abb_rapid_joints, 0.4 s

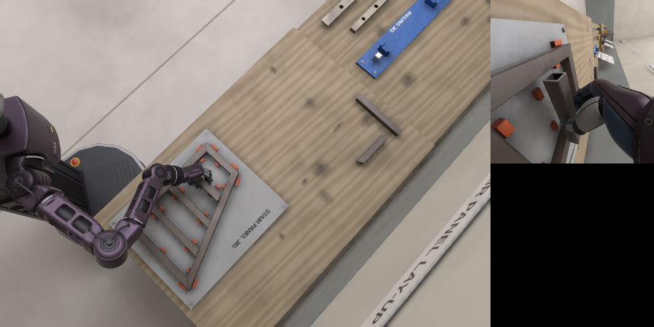R joints 97 56 -117 115 -150 59 -141, 545 -242 906, 32 -51 -80, 84 54 -1, 20, tips 13 22 105, 18 54 106, 3 55 105, -11 51 103, -23 50 92. Torso joints 630. Base. Camera 600 -566 2347, 7 24 -97, 96 -27 0
MoveAbsJ [97.2,56.3,-116.8,115.4,-150.2,58.7,-141.1], vmax, fine, tool0;
g_MoveTo 20.1;
Set_thumb [13.2,21.9,104.7];
Set_index [17.8,54.5,105.6];
Set_middle [3.0,54.9,105.3];
Set_ring [-10.7,50.6,102.6];
Set_little [-22.7,49.8,91.9];
Set_torso [629.7];
Set_base [0.0,0.0,0.0];

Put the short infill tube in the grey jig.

MoveAbsJ [94.9,55.3,-117.0,114.2,-152.7,58.1,-139.3], vmax, fine, tool0;
g_MoveTo 5.2;
Set_thumb [10.3,40.9,98.7];
Set_index [17.4,43.1,102.0];
Set_middle [3.6,51.0,103.7];
Set_ring [-10.2,46.2,101.2];
Set_little [-22.8,49.7,92.0];
Set_torso [637.4];
Set_base [0.0,-0.1,0.0];
